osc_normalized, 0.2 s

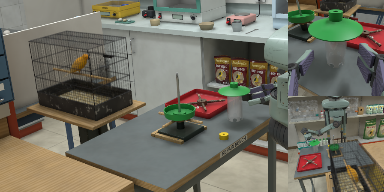R 586 -353 85, 84 45 -31, 47 -88 0, 82. Base. Camera -331 1054 701, 69 -65 -33, -71 -70 -9

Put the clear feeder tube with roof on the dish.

[0.048, 0.029, -0.026, 0.000, 0.000, 0.000, -0.36, 0.000, 0.000, 0.000]
